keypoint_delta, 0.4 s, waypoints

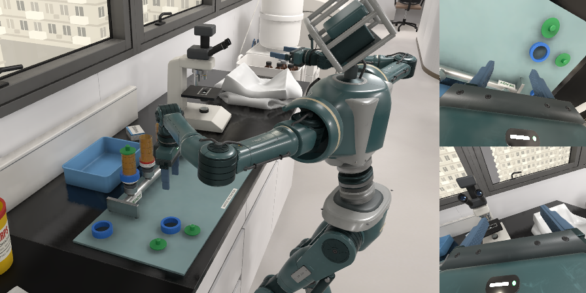R 273 467 1845, -81 1 58, 58 -1 81, 110. L -129 679 1123, 0 100 2, -23 2 -97, 76. Base. Camera 1662, 1 45 89, 100 -3 0

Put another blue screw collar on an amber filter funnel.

R500500500 L506572416500499500499499500
